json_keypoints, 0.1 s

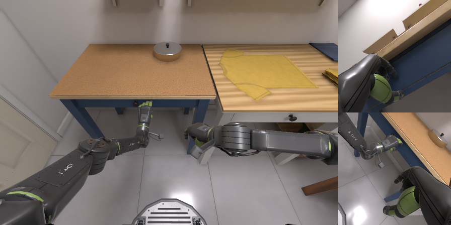R 355 -91 803, -4 8 -100, 89 46 0, 43, tips 15 8 125, 15 87 126, 6 43 74, -10 40 66, -22 39 60. L 660 105 704, 94 -10 -32, -32 4 -95, 23, tips 14 -16 124, 17 -64 124, 6 -44 74, -10 -40 66, -22 -39 60. Base. Head 0 50. Camera 98 -1 1308, 64 0 -77, 0 -100 0
{"right": {"points": [359.8, -99.9, 922.2, 327.2, -105.3, 802.6, 382.8, -76.4, 802.6], "thumb": [15.3, 7.7, 125.0], "index": [15.0, 87.4, 125.9], "middle": [6.0, 43.4, 74.3], "ring": [-10.1, 40.3, 65.9], "little": [-21.7, 39.4, 59.6]}, "left": {"points": [546.6, 116.8, 742.8, 652.8, 106.0, 683.8, 666.5, 104.4, 724.5], "thumb": [13.7, -15.7, 124.3], "index": [17.4, -63.8, 124.1], "middle": [6.1, -43.9, 74.2], "ring": [-10.1, -40.4, 65.7], "little": [-21.6, -39.2, 59.6]}, "base": [0.0, 0.0, 0.000], "head": [0.001, 0.873]}

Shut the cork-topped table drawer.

{"right": {"points": [359.9, -99.5, 922.2, 314.5, -111.6, 802.7, 395.6, -69.4, 802.6], "thumb": [15.4, -12.3, 122.6], "index": [15.2, 104.9, 123.4], "middle": [6.2, 43.5, 73.6], "ring": [-10.2, 41.1, 65.3], "little": [-21.2, 39.7, 58.9]}, "left": {"points": [530.8, 119.4, 748.4, 626.9, 109.7, 661.3, 660.0, 105.9, 756.1], "thumb": [14.7, 12.3, 122.3], "index": [13.4, -129.8, 109.1], "middle": [6.1, -43.9, 74.3], "ring": [-10.1, -40.3, 65.8], "little": [-21.3, -39.2, 59.6]}, "base": [0.1, 0.0, 0.000]}
